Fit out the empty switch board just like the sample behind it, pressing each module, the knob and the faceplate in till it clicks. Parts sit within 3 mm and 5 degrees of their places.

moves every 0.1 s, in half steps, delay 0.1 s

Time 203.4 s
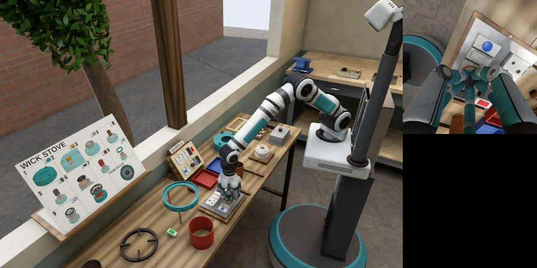C533 R521748488500600500451500587016t500485646i515495645m510513646r490513646l484495645e597627524

R502504500
R502504500
R502506500
R504506501
hold
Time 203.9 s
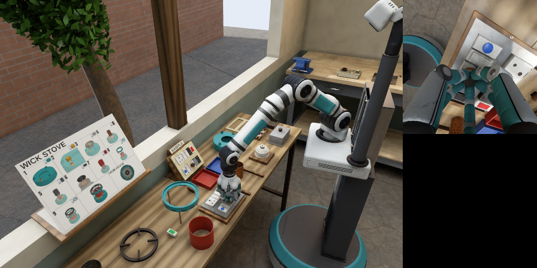C533 R521749488500600500451500587016t500485646i515495645m510513646r490513646l484495645e596628524

hold
R502498502
hold
Rt500507496i492503495m494491494r506491494l508504495
Rt500503499i497501499m498497499r502497499l503501499
Rt500499500i501500500m500501500r500501500l499500500
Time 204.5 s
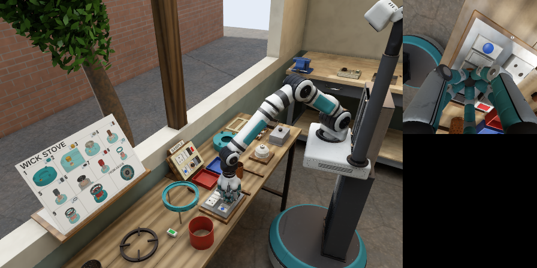C533 R521750488500600500451500587017t500484646i515495645m510513646r490513646l484495645e596628524

hold
Rm500501499r499501499
R504498501t500499499i501500499m500501499l499500499
Rt500497500i503499500m502502500r498502500l497499500
Rt500497500i503499500m502502500l497499500
